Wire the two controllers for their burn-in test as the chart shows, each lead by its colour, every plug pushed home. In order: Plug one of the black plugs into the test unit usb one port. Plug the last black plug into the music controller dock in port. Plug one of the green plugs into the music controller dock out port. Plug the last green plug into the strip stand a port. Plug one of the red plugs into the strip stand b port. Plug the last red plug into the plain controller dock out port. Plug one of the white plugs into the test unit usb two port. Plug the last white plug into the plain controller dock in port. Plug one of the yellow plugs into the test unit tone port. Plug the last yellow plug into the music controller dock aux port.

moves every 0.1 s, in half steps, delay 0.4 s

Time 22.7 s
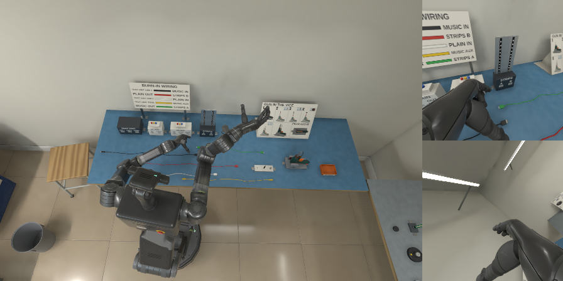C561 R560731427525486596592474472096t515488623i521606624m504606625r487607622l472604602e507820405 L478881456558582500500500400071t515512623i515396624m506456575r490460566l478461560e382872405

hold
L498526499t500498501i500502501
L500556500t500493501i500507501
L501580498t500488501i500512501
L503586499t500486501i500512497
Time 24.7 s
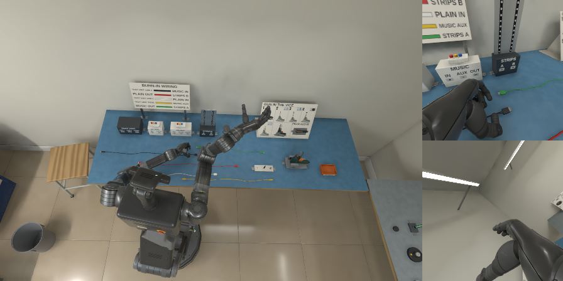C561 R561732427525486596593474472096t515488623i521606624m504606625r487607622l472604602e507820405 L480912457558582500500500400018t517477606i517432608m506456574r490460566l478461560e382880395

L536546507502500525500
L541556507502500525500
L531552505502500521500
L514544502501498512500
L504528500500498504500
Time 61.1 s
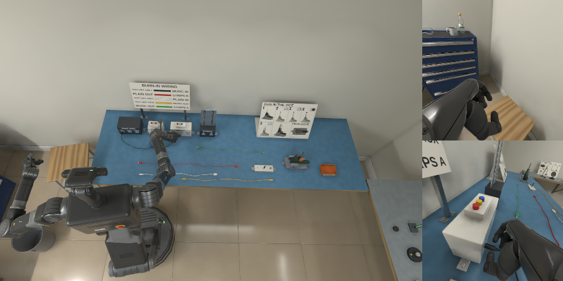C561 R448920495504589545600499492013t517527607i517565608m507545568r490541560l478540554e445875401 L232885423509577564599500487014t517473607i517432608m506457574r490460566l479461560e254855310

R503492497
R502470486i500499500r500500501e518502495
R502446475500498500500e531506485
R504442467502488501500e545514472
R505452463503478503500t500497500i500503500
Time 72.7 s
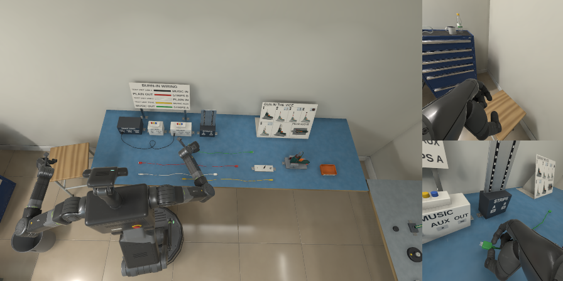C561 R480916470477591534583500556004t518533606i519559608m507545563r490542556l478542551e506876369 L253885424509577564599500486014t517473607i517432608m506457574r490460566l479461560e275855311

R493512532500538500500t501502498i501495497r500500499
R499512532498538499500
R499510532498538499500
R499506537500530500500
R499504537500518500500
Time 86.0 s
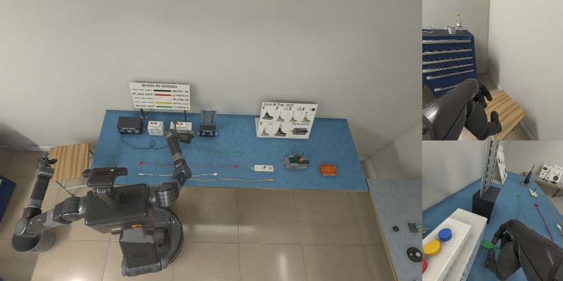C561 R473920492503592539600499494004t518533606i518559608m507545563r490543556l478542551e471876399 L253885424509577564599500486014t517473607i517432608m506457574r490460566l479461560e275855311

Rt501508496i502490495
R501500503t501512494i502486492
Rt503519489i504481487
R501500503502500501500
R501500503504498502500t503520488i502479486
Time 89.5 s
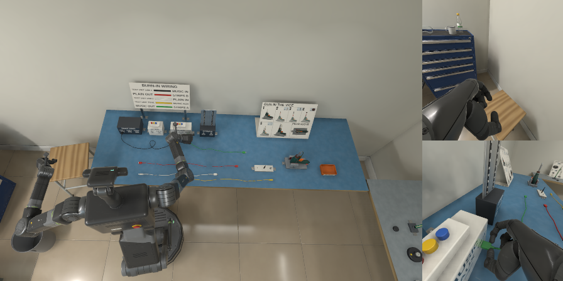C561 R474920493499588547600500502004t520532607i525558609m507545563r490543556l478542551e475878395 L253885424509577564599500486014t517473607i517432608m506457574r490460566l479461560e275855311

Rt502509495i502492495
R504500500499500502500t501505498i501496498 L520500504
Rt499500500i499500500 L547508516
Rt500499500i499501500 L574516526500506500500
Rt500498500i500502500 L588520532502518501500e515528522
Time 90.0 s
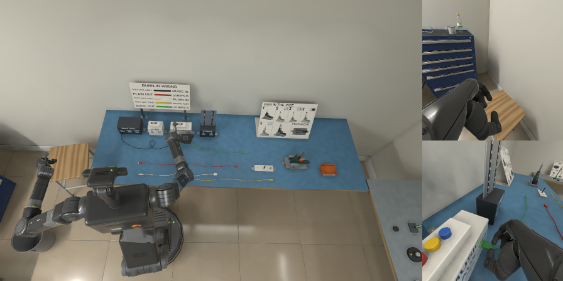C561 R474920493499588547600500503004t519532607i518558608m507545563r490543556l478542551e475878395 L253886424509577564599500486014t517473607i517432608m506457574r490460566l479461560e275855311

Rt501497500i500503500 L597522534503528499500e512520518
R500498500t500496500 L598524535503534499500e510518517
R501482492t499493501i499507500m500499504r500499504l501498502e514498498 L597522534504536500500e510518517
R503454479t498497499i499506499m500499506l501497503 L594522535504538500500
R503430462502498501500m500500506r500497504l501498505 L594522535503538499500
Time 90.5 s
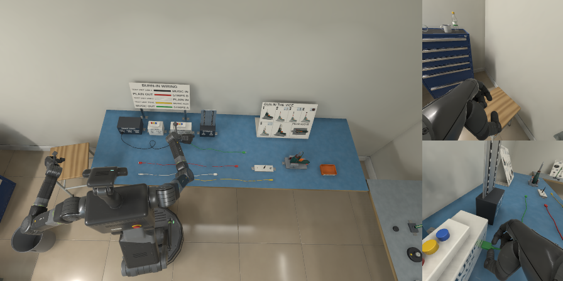C561 R474920493498588547600500503005t519532607i518559608m507545563r490543556l478542551e475878395 L264888428511577563599500483014t517473607i517432608m506457574r490460566l479461560e277861315

R507420444504496500500m500500506r500499505 L595522533503538499500
R518414440506494501500m500500505r500499505l500500503 L597522534502538501500
R535410450508494501500t500501500m499499504r500500504e563492466 L594520535501538503500
R550406465510492502500l500500502e566480474 L596522536498538504500
R560406478510492502500m500500501r500500502e566474479 L598524536496538505500
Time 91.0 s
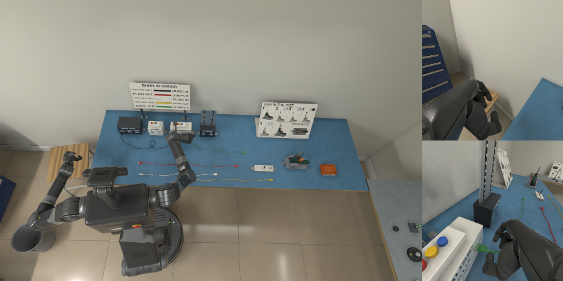C561 R474912489498588547600501503015t518526607i517566608m507544568r490541560l479539554e479878393 L292896438532575558587501451014t517473607i517432608m506457574r490460566l479461560e280866321

R564408484508492501500l501500502 L595524537495536507500
R565408487508492501500 L595526537495536507500
R564408489510492502500l500500501 L591528536495536507500
R566408490510492502500 L586530533495534507500
R566408490508490501500e552458486 L575526529495530507500e522500560
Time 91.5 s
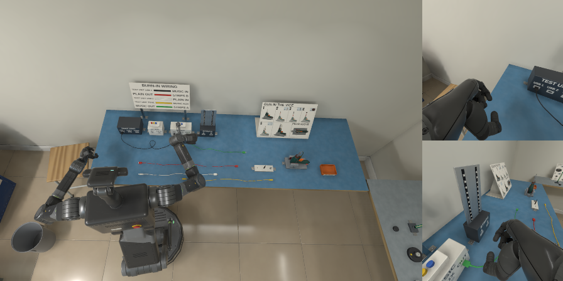C561 R483889478494584554600501509013t518527606i517567608m506543574r490540565l478539558e495876385 L317902447548576543565502424014t517473607i517432608m506457574r490460566l479461560e284871333

R567406488508490501500e552456486 L562524523496526505500
R565408487506490501500e544456489 L540516513497516503500
R562408488504490500500e538456493 L518506504
R564404489503488499500e537452496 L503498499500502500500
R564406489503488499500e533450499
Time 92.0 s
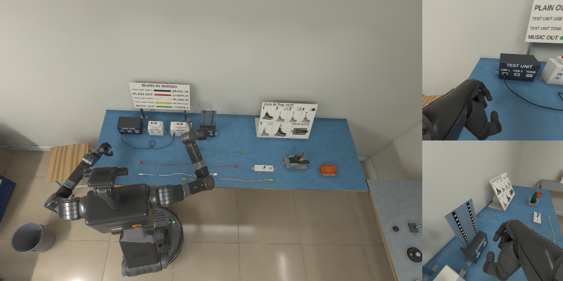C561 R500865476488580559599502517013t518527606i517567608m506544574r490540566l478539560e508867381 L341910456554581523539501408014t517473607i517432608m506457574r490460566l479461560e291873350

R562410488503488499500e530450500
R558414488502490501500e528450501
R550424491502490501500
R541436492501492498500
R527456494501496498500
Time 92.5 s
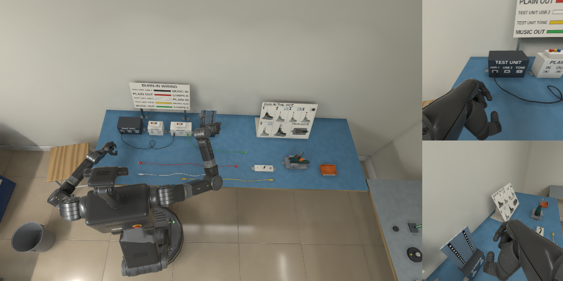C561 R517841473482577561596501527013t518527606i517567608m506544574r490540566l478539560e518855379 L346912457554582518531500405014t517473607i517432608m506457574r490460566l479461560e292873355

R511478496
hold
R498498499 L498500499
hold
hold
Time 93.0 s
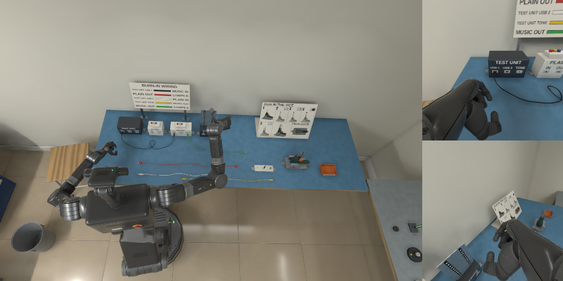C561 R529824471477577560594501535013t518527606i517567608m506544574r490540566l478539560e524844380 L346912457554582518532500405014t517473607i517432608m506457574r490460566l479461560e292873355

hold
R495496498
R493496497 L496498500
hold
R496496498500498500500
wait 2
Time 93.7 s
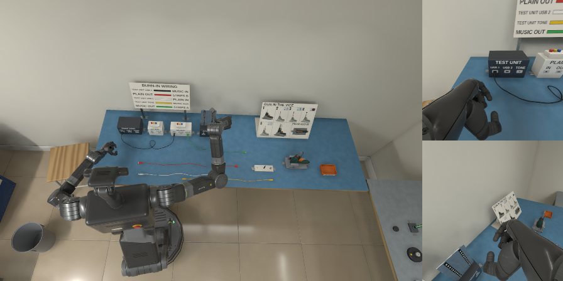C561 R530823471478577560594501534013t518527606i517567608m506544574r490540566l478539560e524844380 L346912457554582518532500405014t517473607i517432608m506457574r490460566l479461560e292873355

B500498499
B500494498
L501500498 B500489497
R503500499 B500483496
B500478494
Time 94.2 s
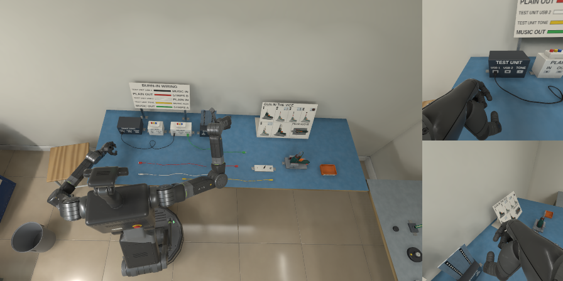C561 R529823471477577560594501535013t518527606i517567608m506544574r490540566l478539560e524844380 L346912458554582518532500405014t517473607i517432608m506457574r490460566l479461560e292873355

B500473493
B499469492
B499464490
B500460489
B500456488
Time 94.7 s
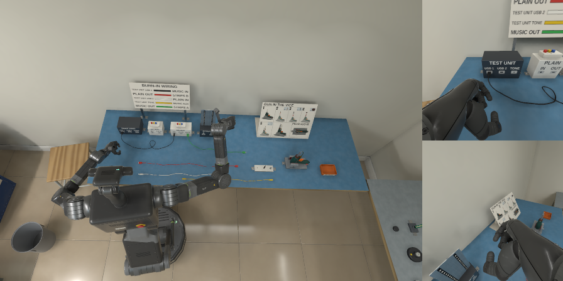C561 R535823471478577560594500534013t518527606i517567608m506544574r490540566l478539560e531844380 L352913459555582517531500405014t517473607i517432608m506457574r490460566l479461560e299873357

B499452487
B499448486
B499445485
B499442484
B499440483
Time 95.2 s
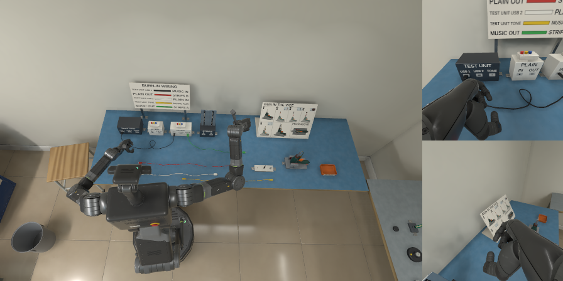C561 R562823468480577561595500530013t518527606i517567608m506544574r490540566l478539560e552844378 L378913464555582515527500404014t517473607i517432608m506457574r490460566l479461560e320873364

B499437483
B499436483
B499435482
B499435482
B498434482
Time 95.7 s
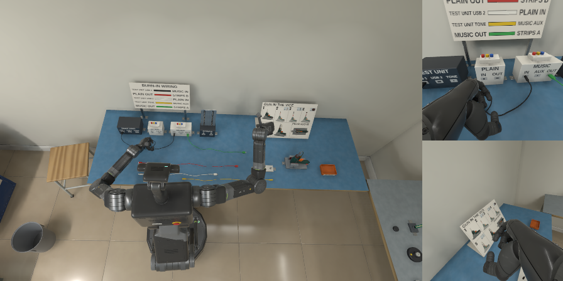C561 R599823463484577562597501525013t518527606i517567608m506544574r490540566l478539560e584844373 L415913469556582512521500402014t517473607i517432608m506457574r490460566l479461560e351873372

B498433482
B499433482
B499433482
B499434482
B499437482
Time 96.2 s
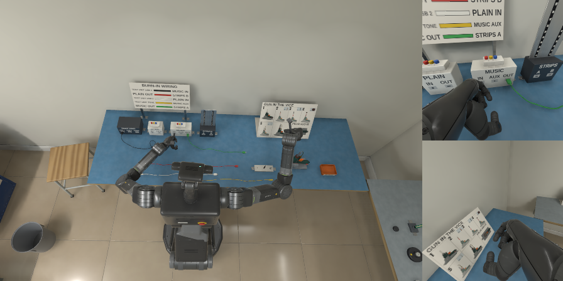C561 R642823454488577563598501518013t518527606i517567608m506544574r490540566l478539560e621844365 L459913472556582508515500401014t517473607i517432608m506457574r490460566l479461560e389873380

B499438483
B499441484
B499443485
B499447485
B499449486
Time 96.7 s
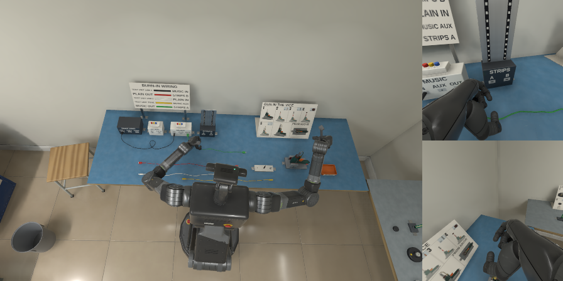C561 R685824442492577564599501512013t518527606i517567608m506544574r490540566l478539560e658844355 L504913473557582504508500400014t517473607i517432608m506457574r490460566l479461560e427873385

B499453487
B499458489
B500462489
B500466491
B500470492
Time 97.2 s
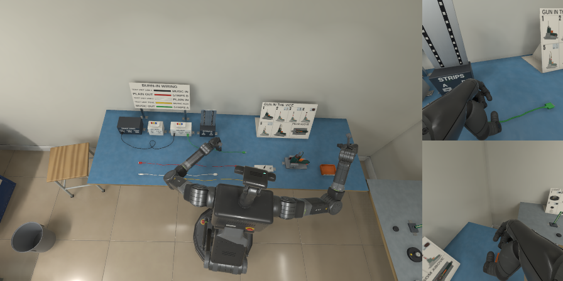C561 R717823431495577564600501507013t518527606i517567608m506544574r490540566l478539560e688844344 L537913471557582502503500400014t517473607i517432608m506457574r490460566l479461560e459873388

B499475493
B500480494
B500485496
B500490498
hold
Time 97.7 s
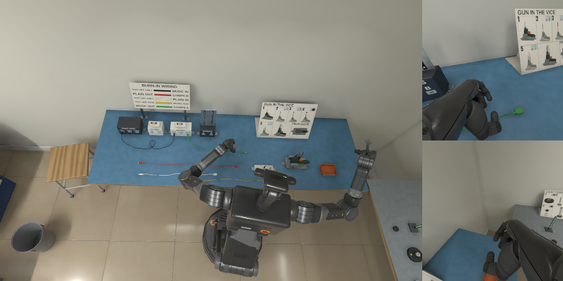C561 R741823422498577564600501503013t518527606i517567608m506544574r490540566l478539560e708844336 L563913468557582499499500400014t517473607i517432608m506457574r490460566l479461560e480873388

hold
hold
hold
hold
hold
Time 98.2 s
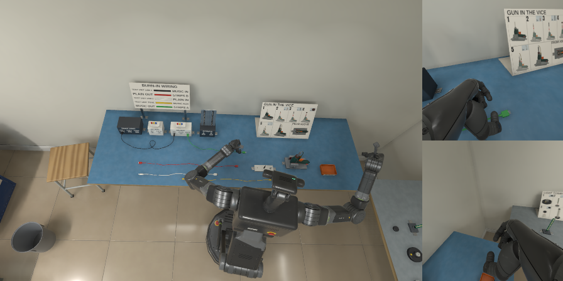C561 R751823417499577564600501501013t518527606i517567608m506544574r490540566l478539560e715844333 L574913467557582498497500400014t517473607i517432608m506457574r490460566l479461560e488873388

hold
hold
hold
L513524499501500512500
L529548498500500524500
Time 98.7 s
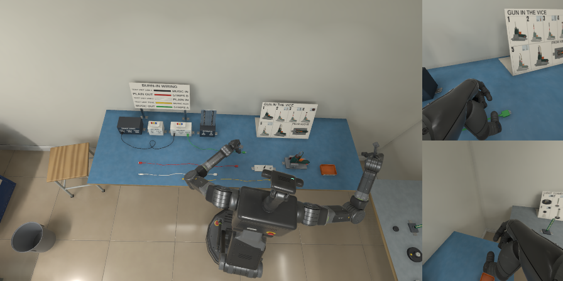C561 R751823417499577564600501501013t518527606i517567608m506544574r490540566l478539560e715844333 L574913467557582498497500400014t517473607i517432608m506457574r490460566l479461560e488873388

L537560496500500526500
L529556499501500522500
L515548500501500513500
L505534498
L499518497
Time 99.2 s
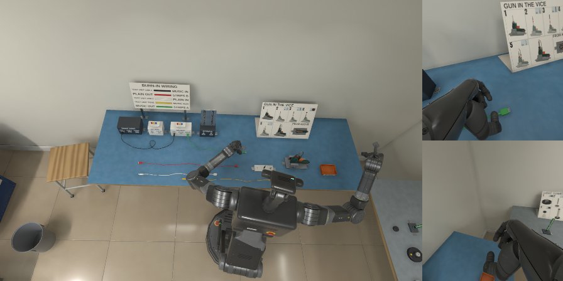C561 R750823417499577564600501501013t518527606i517567608m506544574r490540566l478539560e715844333 L576918467550586498497500400014t517473607i517432608m506457574r490460566l479461560e493875389

hold
L497498501502500501500
hold
L498498499
hold
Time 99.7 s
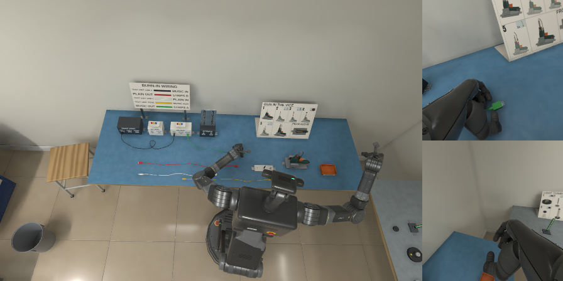C561 R751823417499577564600501501013t518527606i517567608m506544574r490540566l478539560e715844333 L580929466541591498497499400014t517473607i517432608m506457574r490460566l479461560e501879390

L498502499
L498504499t501497500i501503500
L498504499t501495500i501505500
Li501505500
Lt500497500i500505500
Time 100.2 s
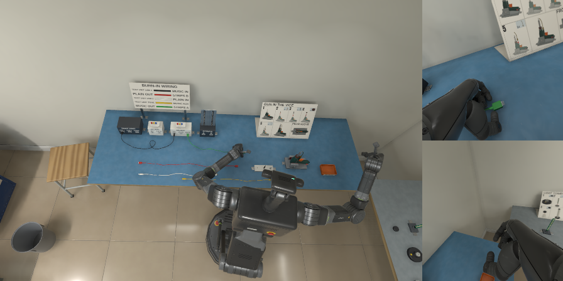C561 R751823417499577564600501501013t518527606i517567608m506544574r490540566l478539560e715844333 L580929467541591499497500400014t517473607i517432608m506457574r490460566l479461560e501879390

Li500505500
Lt499498500i500505500
Li500503500
Lt500500499i501502499r500500499l500500499
Lt500498498i501503498m500500497r500500497l501500497
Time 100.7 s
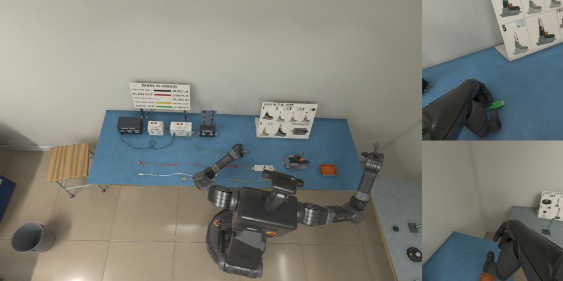C561 R751823417499577564600501501013t518527606i517567608m506544574r490540566l478539560e715844333 L580929467541591499497500400006t518469606i518438608m506457574r490460566l479461560e501879390

hold
Lt500496499i500504499m500500497r500500497l501499497
Li500504499m500500497r500500497l500500497
hold
L496498498i501505498m500500497r500499497l500499498
L495474498498492499500t501493497i502508496m500500497
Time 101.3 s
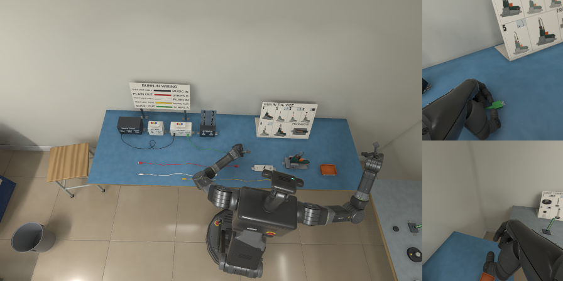C561 R751823417499577564600501501013t518527606i517567608m506544574r490540566l478539560e715844333 L580929467541591499497500400004t518468606i519441608m506457572r490460564l479461557e501879390

L488446497499484497500i502509495m500500497r500499498l500499498
L472434499502474496500i501508496m500500497r500499498l500499498e482498492
L452442499502466496500t500495497i500507496r500499498e476500485
L438454497502462496500t500493497i501508496m500499498r500499498e475502478
L429464497502460496500t501492496i502509495l500499499
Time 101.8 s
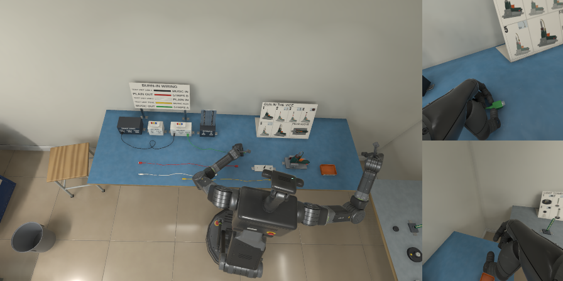C561 R751823417499577564600501501013t518527606i517567608m506544574r490540566l478539560e715844333 L580926467541591500501500400004t518467606i519441608m506456567r490459559l479460554e501879390

L426472498502462496500t501491496i502510495m500499499r499499499
R498498499 L426478500500462496500t501491495i502510494m500499499r499499499
L424482499500462496500
L424486499502462496500e479500478
L422488499501462498500e480500480
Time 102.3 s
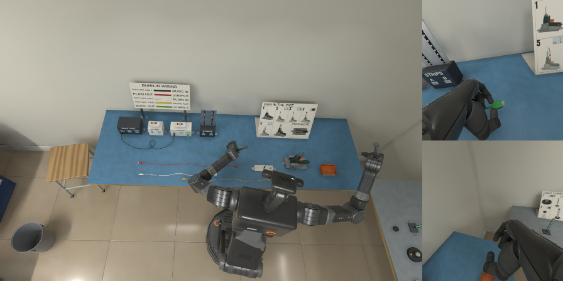C561 R751823417499577564600501501013t518527606i517567608m506544574r490540566l478539560e715844333 L566913467542590515532501405004t518467606i518441608m506455564r490458557l478458551e495879385

L422492499501462498500t501493496i502509495e485500480
L424496499501462498500t500494497e488502482
L424498499498462499500t500495497i501507496e493502486
L424500499497460501500t500496498i501506497e495502491
L424504499495460502500t500497498i501505497
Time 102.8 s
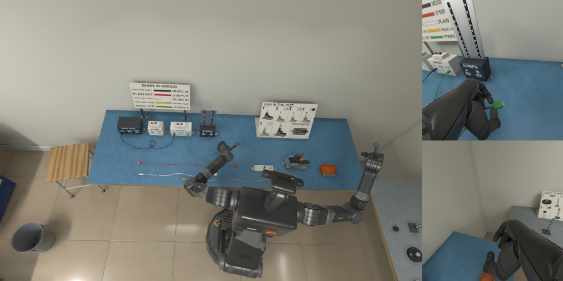C561 R751823417499577564600501501013t518527606i517567608m506544574r490540566l478539560e715844333 L546909467537588529562500421005t518467606i518441608m506455563r490457556l478458551e489880378

L423508501495462502500t500496498i501506497
L425510502495462502500t500495497i501507496
L426512505497460503500t500497498i501505497
L428516510497462503500i501506497
L430520520497462503500e513498519
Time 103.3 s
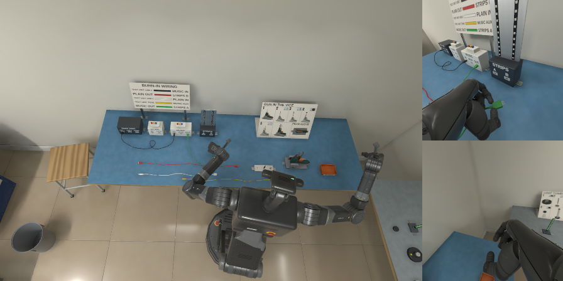C561 R751823417499577564600501501013t518527606i517567608m506544574r490540566l478539560e715844333 L526909467525589538585499448005t518467606i518441608m506455563r490457556l478458551e486880375

L441526531495462502500e525498533
L463532545495460502500e549500552
L486534557497464503500t500495498i501507497
L501526557497474501500t500494497i502508496
L502514549499484502500t500493497i502509495
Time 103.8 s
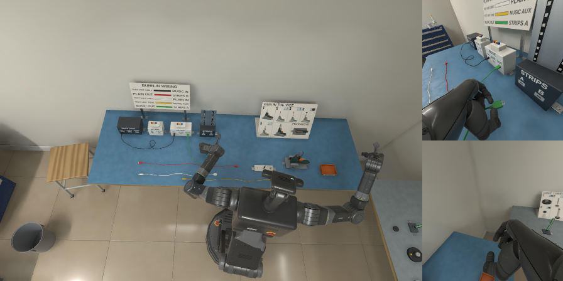C561 R751823417499577564600501501013t518527606i517567608m506544574r490540566l478539560e715844333 L507914470509590542598499480005t518467606i518441608m506455563r490457556l478458551e489881376

L501504529t500492496i502510494
Lt501491496i502511494
Lt500494497i501508496
Lt500497498i500505497
Li500505497
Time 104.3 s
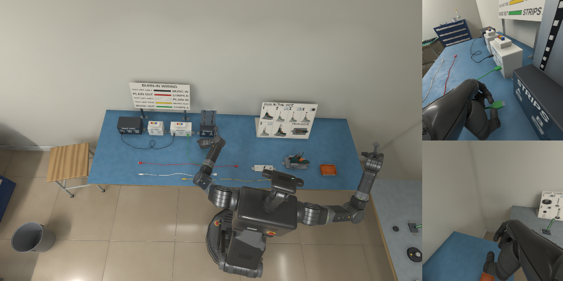C561 R751823418499577564600501501013t518527606i517567608m506544574r490540566l478539560e715844333 L504921483498592540600500504005t518467606i519441608m506455563r490457556l478458551e502879390

hold
L498500504
L496496520496494498500
L495494535494490499500
L497492538494492499500i501506497
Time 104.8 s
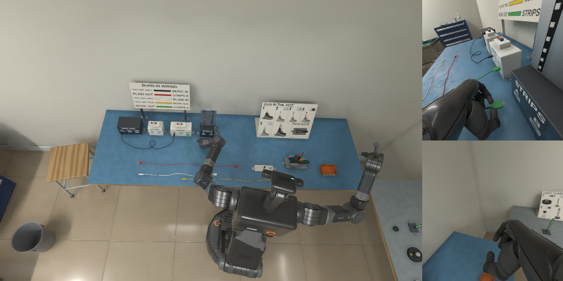C561 R751823417499577564600501501013t518527606i517567608m506544574r490540566l478539560e715844333 L504921484498592540600500504005t518467606i518441608m506455563r490457556l478458551e503879391

L501496529
L499496517
L498498510
L498498505
L498498505
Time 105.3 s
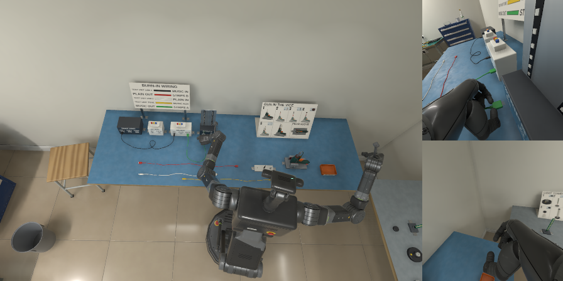C561 R751823417499577564600501501013t518527606i517567608m506544574r490540566l478539560e715844333 L503920490497593537600500509005t518467606i518441608m506455563r490457556l478458551e508875398

L498498505t501496498i501507496
Lt501495498
Lt502494497i502509495
Lt502493497i502510495
Lt502490495i502512493
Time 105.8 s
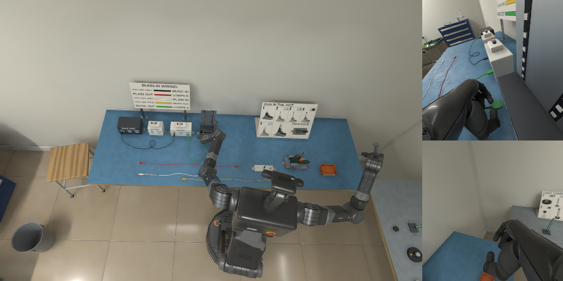C561 R751823417499577564600501501013t518527606i517567608m506544574r490540566l478539560e715844333 L503920492497593536600500509005t517467606i518441608m506455563r490457556l478458551e510873401

L498498504t503483491i504518488m500501501
L498498504500498500500t503481489i504520486
Lt504480489i505521486
Lm500499499
L499498506500498500500t503480489
L499498508500496500500
L500496509500494500500
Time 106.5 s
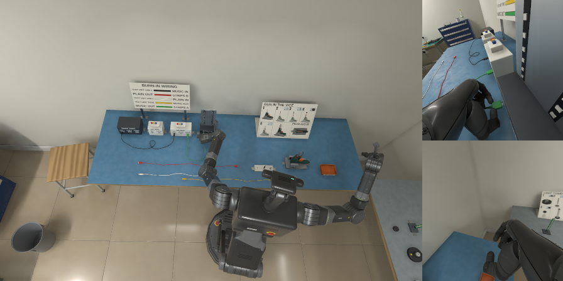C561 R751823417499577564600501501013t518527606i517567608m506544574r490540566l478539560e715844333 L503920492496593536600500509004t517467606i518441608m506455564r490457556l478458551e511873401

L501496512502494501500
L501498513503496499500
L500498515504498500500
L500498515504500500500
L500498515504500500500
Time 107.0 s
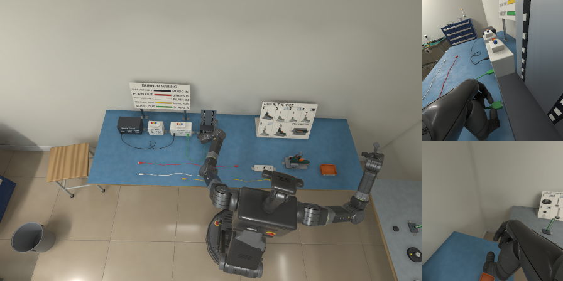C561 R751823417499577564600501501013t518527606i517567608m506544574r490540566l478539560e715844333 L503920493495593536599500512004t517467606i518441609m506454563r490457556l478458551e512872402

L500500515505500498500
L501500513
L501498513504502500500
L501498513
hold
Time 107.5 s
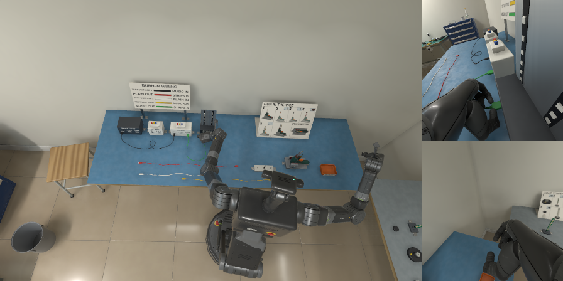C561 R751823417499577564600501501013t518527606i517567608m506544574r490540566l478539560e715844333 L503920494494592538599500515004t517467606i518441609m506454563r490457556l478458551e513872403

hold
L499498508501504498500t505483491i504519487
L497498503500506500500t505486493i504517489
L497500497500508500500t504487494i503515490
L496500494500508500500t504488495i503514491
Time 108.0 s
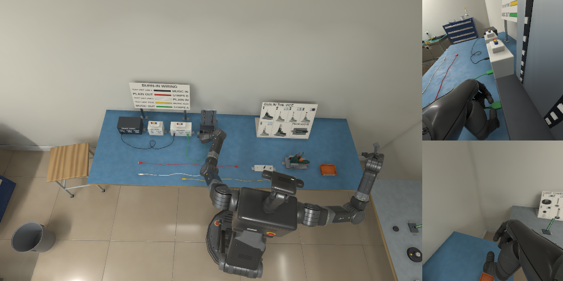C561 R751823417499577564600501501013t518527606i517567608m506544574r490540566l478539560e715844333 L503920494494591540599500514004t516467606i518441609m506454563r490457556l478458551e513872403

L496500494t503489495
Lt502491496i501511493
Lt502495498i501507496r500499499
Lt501496499i501506497
Lt500496498
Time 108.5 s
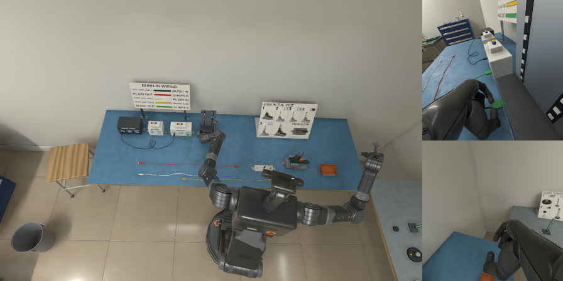C561 R751823417499577564600501501013t518527606i517567608m506544574r490540566l478539560e715844333 L503920494497591540600500509005t518467607i519441609m506454563r490457556l478458551e510874400

hold
L495500498
hold
Lt500495498
L495500498t500494497i501506496
Lt500493497i501507496
Lt500492496i501508495
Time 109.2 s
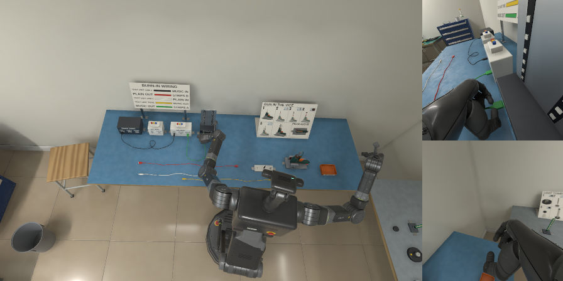C561 R751823417499577564600501501013t518527606i517567608m506544574r490540566l478539560e715844333 L503920493497591540600500509005t519468607i518442608m506454563r490457556l478458551e510874400

Lt500493497i501507496
Lt500497499i500503499
Lt500501500i500499500
hold
Lt500502500i500497500
Lt500503501i500497500
Lt499505500i499494500m500500501r500501501l500500501
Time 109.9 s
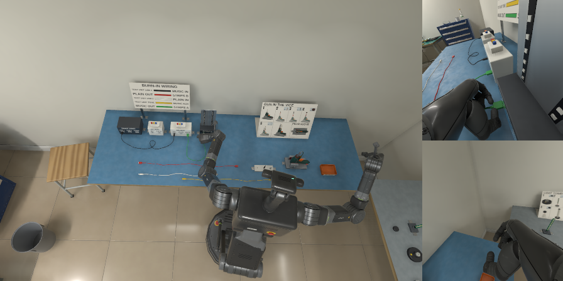C561 R751823417499577564600501501013t518527606i517567608m506544574r490540566l478539560e715844333 L503920493497591540600500509005t519468607i518442608m506454563r490457556l478458551e510874399

Lt499507501i499493500m500501505r500502504l501502503
Lt498505499m500502507r500504505l501503504
Lt499500499m500502507r500502506l500501504
Lt499497499m500500506r500500504l500501502
Lm500500504r500499503l500500502
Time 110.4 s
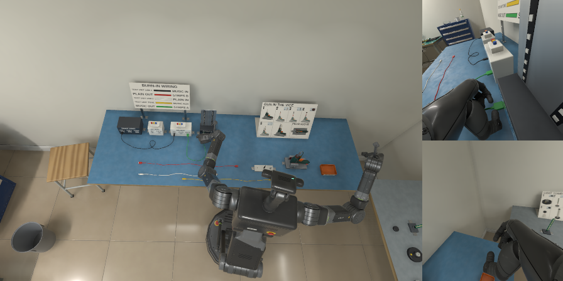C561 R751823417499577564600501501013t518527606i517567608m506544574r490540566l478539560e715844333 L502920493496591540600500509010t519471608i518439608m506454563r490457556l478458551e510874399

Lm500500503r500500502
L498496499r500500502l501500502
L498492499r500500502
L497472488r500500502l501500502
L496448474504500500500e465506480
